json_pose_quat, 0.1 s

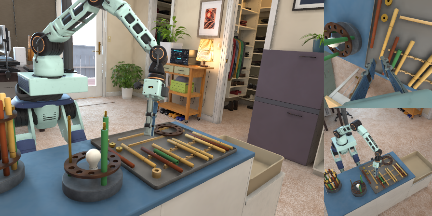R 613 162 832, 21 -26 -94, -48 81 -33, 21. Base. Camera 1232 -363 1131, -71 66 -25, 67 74 7
{"arm": {"position": [0.613, 0.162, 0.832], "rotation": [0.066, -0.264, 0.950, -0.156], "gripper": 0.021}, "base": [0.000, 0.000, 0.000]}

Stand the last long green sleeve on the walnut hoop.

{"arm": {"position": [0.617, 0.184, 0.822], "rotation": [0.148, -0.179, 0.967, -0.100]}}
